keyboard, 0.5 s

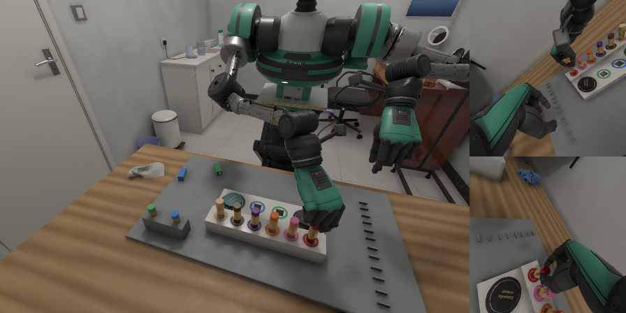R 180 393 296, 0 100 0, 37 0 -93, 6, tips 15 32 124, 15 62 125, 6 45 63, -10 43 56, -22 42 51. L 342 321 414, 0 100 1, 31 -1 95, 15, tips 15 -26 125, 16 -68 126, 6 -43 74, -10 -40 66, -21 -39 60. Base. Camera 1292, 0 59 81, 100 0 0

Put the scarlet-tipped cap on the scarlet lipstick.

R> f6 x6
